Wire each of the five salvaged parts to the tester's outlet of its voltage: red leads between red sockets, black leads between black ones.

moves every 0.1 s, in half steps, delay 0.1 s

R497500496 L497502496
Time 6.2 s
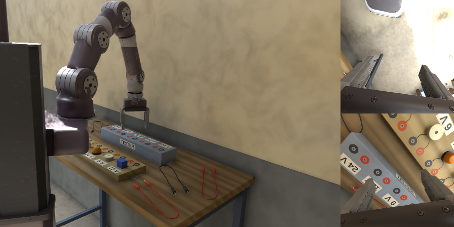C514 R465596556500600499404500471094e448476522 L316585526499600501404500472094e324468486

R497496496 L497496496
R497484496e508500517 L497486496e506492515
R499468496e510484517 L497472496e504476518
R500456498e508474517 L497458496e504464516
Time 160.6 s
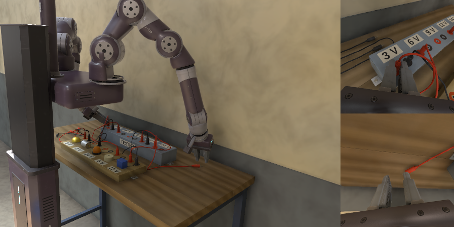C514 R539616524520589540409502541028e500501500 L423609618582557500501499400011e373510638

L499506499
L499514499
L499520499
L499520499
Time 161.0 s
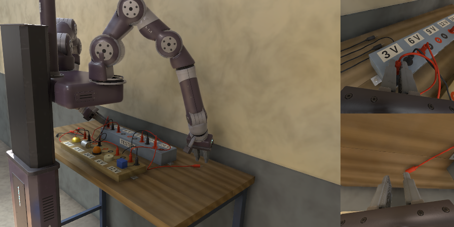C514 R539616524520589540409502541028e500501500 L423610618582557500501499400011e373511638

L499516499
L499514499
hold
hold
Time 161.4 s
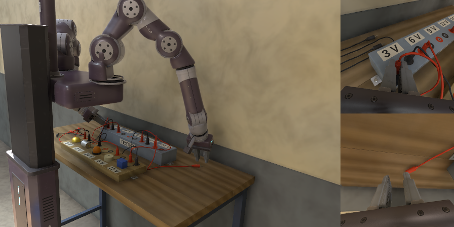C514 R539616524520589541409502541028e500501500 L423611618584555501501499400011e372514638

L499510499
L499506499
hold
hold
R499492501500508500500 L499502499499500504510
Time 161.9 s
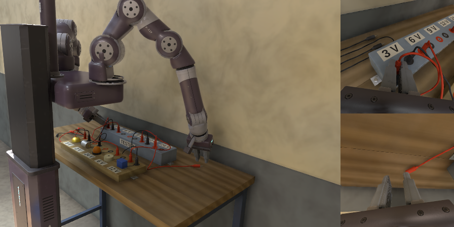C514 R539616524520589540409502541028e500501500 L423611618583556501501499400011e372514638

R497488506501518501500e493486507 L499500499
R493488510501526501500
R491488514500534500500 L496496499
R486492520501538499500 L487488499
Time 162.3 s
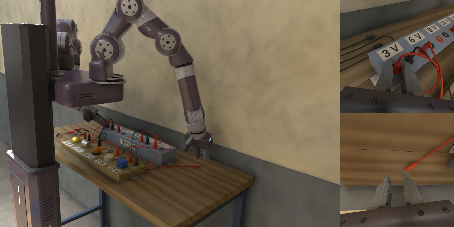C514 R538614526525589537416501554028e496499503 L423612618582557500501499400021e372513638

R483496523501538499500 L477476500500500500505
R482498524501536501500 L466462500
R484500524501538501500 L462452499500500500507
R486500523503538500500 L473456499501498501500
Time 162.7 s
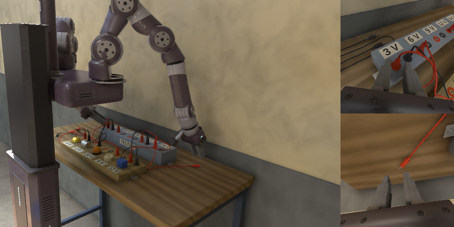C514 R535614530534589530432501573028e492497508 L419607618582557501502499400026e367508637

R486502520501538499500 L484464499501496504500
R489508517500538500500 L484462499503488514500
R491512511501538501500 L477456500504482524500e510422470
R493510504501530501500 L470458499504478530500
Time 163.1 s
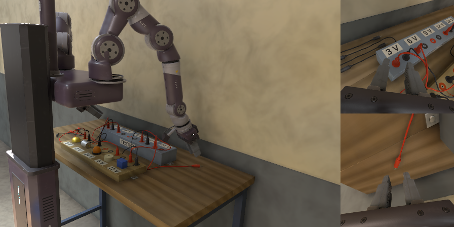C514 R532615536541589519458500591028e490497518 L413597619577563507508501400033e363492633

R496506499500520500500 L463466497504478530500
R499504499500510500500 L458476497501480530500
L452486500499480530500
L452494503497480531500
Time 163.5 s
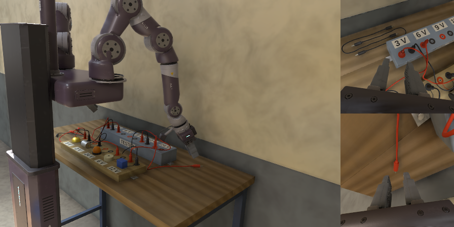C514 R532617536543589514470500595028e489498520 L406591619561577519522506403033e365481627

R499498499 L453496501496480533500
L453496501494480531500
L452496500491480531500
L452496500490478530500
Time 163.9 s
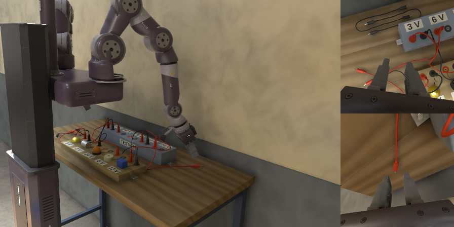C514 R531616536543589514470500595028e489498520 L396589619539589524535510407033e369471622

L453496501487478530500
L453498501486478528500
L453498501484478527500
L453496504484478527500
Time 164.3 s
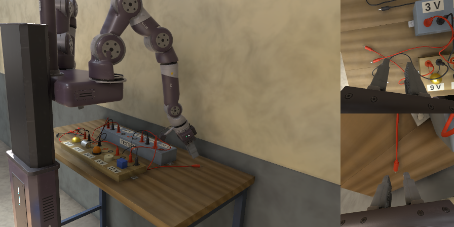C514 R531616536543589514470500595028e489498520 L385589619513597519549510413033e376464618

L453496504482478527500
L455498503480476523500
Re521494510 L458502503480476520500e506498511
L458512503479476518500
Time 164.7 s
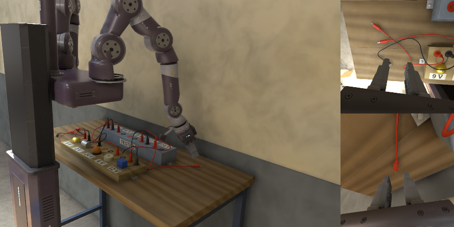C514 R532616536543589514470500595028e489498520 L376588620496600508560509420033e378462618

L459522504477474517500
L455534503479472516500
L453542504480472514500
L456550501480470511500
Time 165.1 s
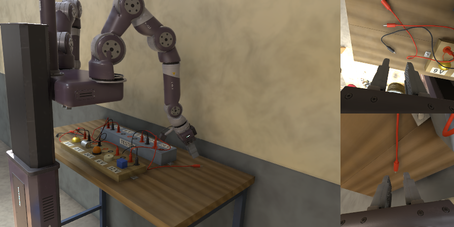C514 R532617536543589514470500595028e492498521 L366594620483598487575504434033e374470636

L460554500482470510500
L466556500484468507500
L473558501486466506500
L480556503487466504500
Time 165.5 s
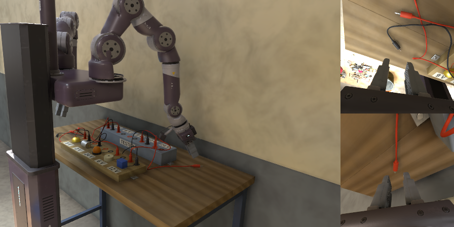C514 R531616536543589514470500595028e492497521 L358606620483594470589501454033e366485644

L484548501490466504500
L492536500494472503500
L496526499499482501500
L497514497500492500500
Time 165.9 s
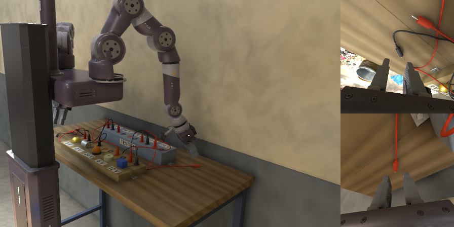C514 R531616536543589514470500595028e492498521 L355615621488591460596500473033e362493645

hold
hold
R506514500504500487500
R511530503509502475500e510552510
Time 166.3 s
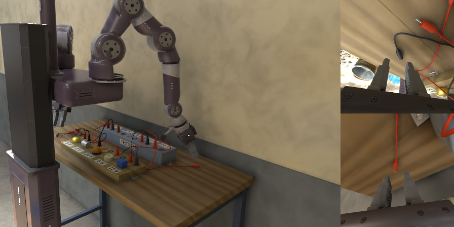C514 R532617536544589514470500595028e492500521 L355617621490591459597500476033e360495645

R511538503510502467500e513566513 Le503500500
R510538501510500467500e507572510 Le500498500
R506530500509500472500e503566506 Le500498500
R504524499506500480500e500554506 Le500502500
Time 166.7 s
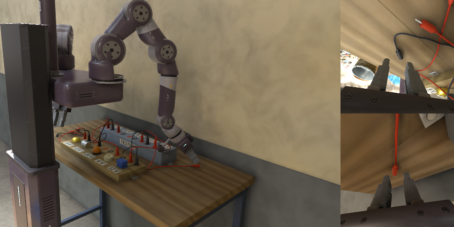C514 R534624537560577519470500596028e494510523 L355617621490591460597500476033e360495645

R501516499503500489500e503534503 L499498499
R500510497e506520503
R497506497
hold
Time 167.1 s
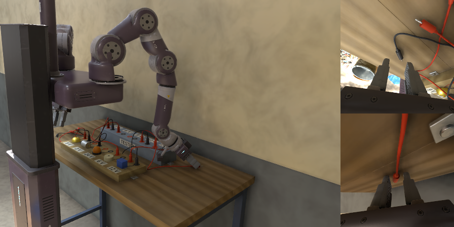C514 R534628537568571521470500596028e494518524 L355617621490591459597500476033e360495645

R500502497500500500473
hold
hold
hold
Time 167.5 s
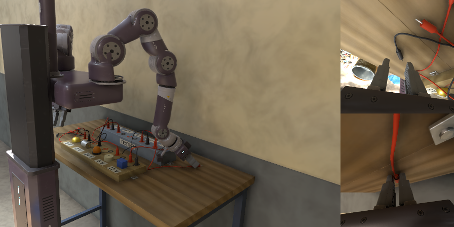C514 R534628537568570521471500596012e494519525 L355617621490591459597500476033e360495645

hold
hold
R500490497
R500478497500500503500
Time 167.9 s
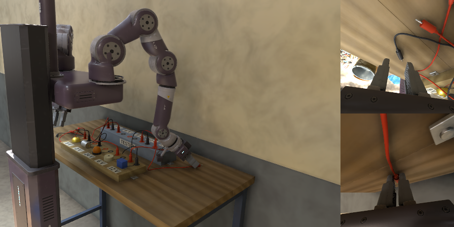C514 R534628537568571521470500596012e494518524 L355617621490591460597500476033e360495645

R497462500501502510500
R490450501500506520500
R479438504500508525500
R467432507500508528500
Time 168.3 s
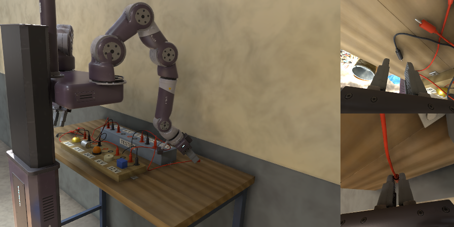C514 R533619538561577519473498596012e494503525 L355617621490591460597500476033e360495645

R450426510500508528500
R439422513500508528500
R431418515501508530500
R426418517500506531500
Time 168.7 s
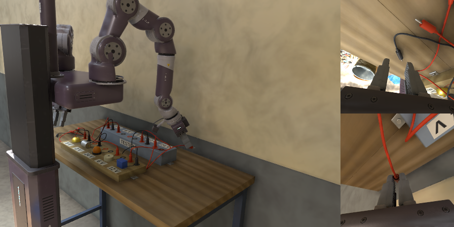C514 R522603540545588515480493598012e487481526 L355617621490591459597500476033e360495645

R424420517500506531500
R421422517500508531500
R421426517501508530500
R421430520501506530500
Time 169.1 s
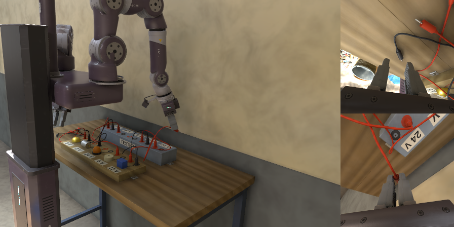C514 R507588543529595513487490599012e478466526 L355617621490591459597500476033e360495645

R421438520500508531500
R421444520500508531500
R422452518500506531500e467458493
R421458517500506531500e476464499 Le497500500
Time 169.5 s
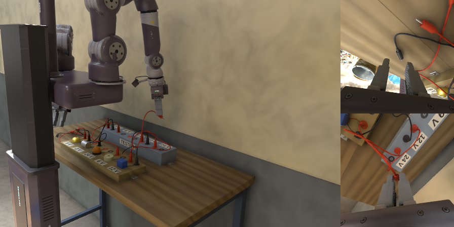C514 R490574547509599512495488599012e469451524 L355617621490591460597500476033e360495645

R419466518500508531500e480476503
R419478518500508531500e483488503
R419492518503508531500e491500511
R421506517503506531500
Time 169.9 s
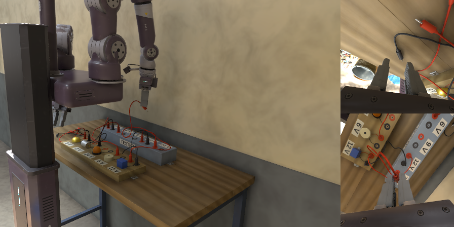C514 R471567552487598511504489599012e464446526 L355617621490591460597500476033e360495645

R424522517501506530500
R429532517501508530500
R436542513501508530500
R446550508501508530500
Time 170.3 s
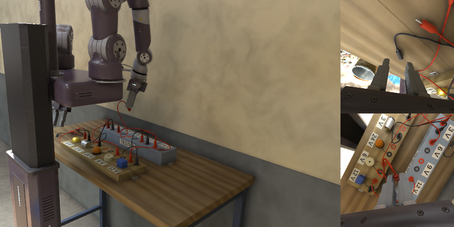C514 R455573556467593512511491599012e465454532 L355617621490591460597500476033e360495645

R459558507501508530500
R467562504501508530500
R477564503501508530500
R486564500503510528500
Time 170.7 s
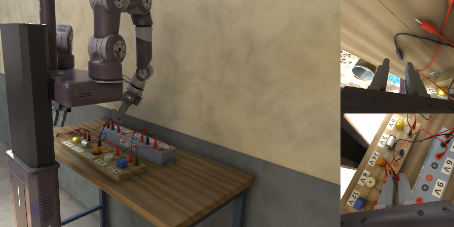C514 R446585557448584514518495598012e472471539 L355617621490591460597500476033e360495645

R493560499501510527500
R497554497500508525500
R499544496501506518500
R499530496500504508500
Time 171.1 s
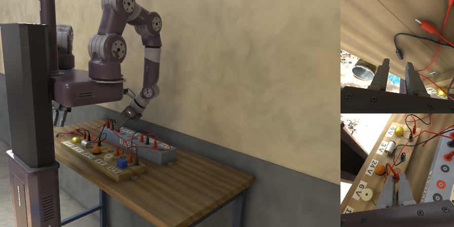C514 R444597558434573517524499597012e480486542 L355617621490591460597500476033e360495645

R499514496
hold
hold
hold
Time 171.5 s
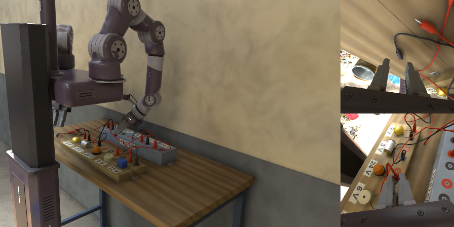C514 R444601557432571518526500597012e482491543 L355617621490591460597500476033e360495645

hold
R501500499501500501500
R493500499
R477498500500498500500
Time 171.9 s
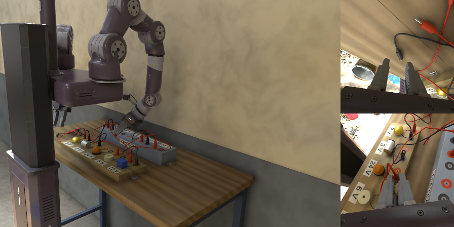C514 R444601558431570519526500597012e482492543 L355617621490591460597500476033e360495645

R466500500
R463506500
R473522499500500503500
R486544497
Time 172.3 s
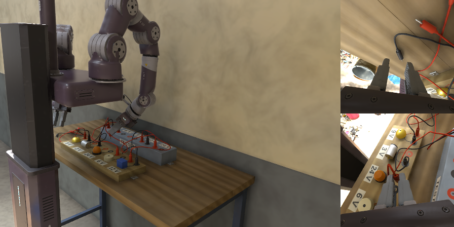C514 R437603558431570517524500597012e477494546 L355617621490591460597500476033e360495645

R497554497
R500548497
R494532500
R486514506
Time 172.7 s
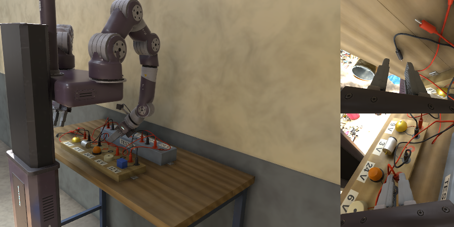C514 R436613558430570517524501597012e477504547 L355617621490591460597500476033e360495645

R482504507
R483500508
R490502504
R497506500
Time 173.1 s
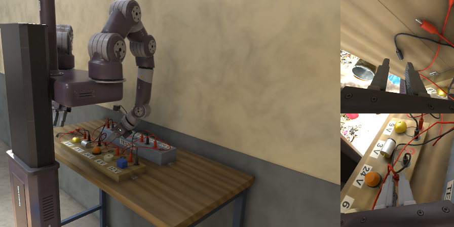C514 R432614560431570517524500597012e473505549 L355617621490591460597500476033e360495645

R500508497
hold
hold
hold
R500508500 L497514492489498503500
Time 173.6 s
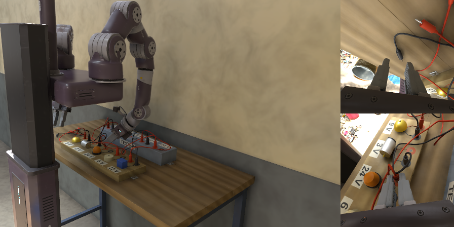C514 R432615560430570517524501597012e473506549 L355617621490591460597500476033e360495645

R500516500 L494528486477498506500
R501520499 L496536484473500507500
R501520499 L497536489475500506500
R500518500 L499532490479500504500
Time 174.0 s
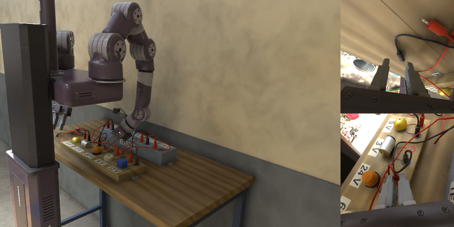C514 R432618560430569517524501597012e474510549 L354623618487583445597500477033e362508647

R501514499 L500524492484500504500
L500516494492500503500
L500510497499500501467
R501510499 L501504499
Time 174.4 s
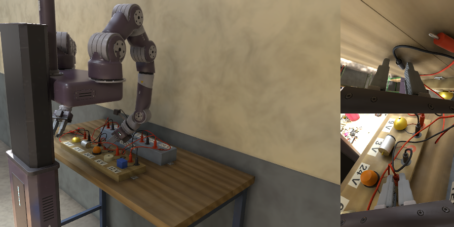C514 R432618560429568518524500597012e474510549 L354628617486576437597500477033e364515647

R501506499
hold
hold
hold
